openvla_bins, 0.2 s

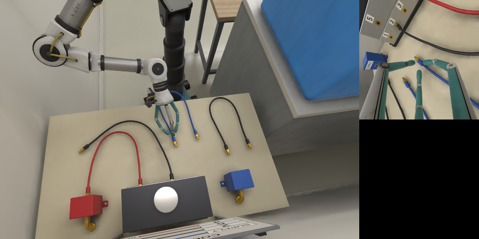R -35 58 859, 21 90 39, -27 -33 90, 26, tips 0 -20 200, 17 10 200, -17 10 200. Base. Camera 1716, 5 -40 -91

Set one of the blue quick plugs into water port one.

132 143 133 128 128 129 38 128 128 128 128 128 128 128 128 128 128 128 128
